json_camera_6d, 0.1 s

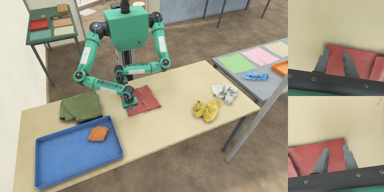R -103 117 1349, 2 70 72, -94 26 -23, 32. L -191 -53 1517, 2 69 72, 94 -26 23, 32. Base. Camera 1870, -2 -70 -72
{"right": {"position": [-0.103, 0.117, 1.349], "rotation": [0.346, 0.668, -0.659, -0.938, 0.258, -0.230], "gripper": 0.032}, "left": {"position": [-0.191, -0.053, 1.517], "rotation": [-0.349, -0.673, 0.652, 0.937, -0.265, 0.228], "gripper": 0.032}, "base": [0.000, 0.000, 0.000]}

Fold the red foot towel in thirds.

{"right": {"position": [-0.102, 0.121, 1.352], "rotation": [0.346, 0.667, -0.660, -0.938, 0.258, -0.230], "gripper": 0.032}, "left": {"position": [-0.192, -0.050, 1.520], "rotation": [-0.349, -0.673, 0.652, 0.937, -0.264, 0.228], "gripper": 0.032}, "base": [0.000, 0.000, 0.000]}
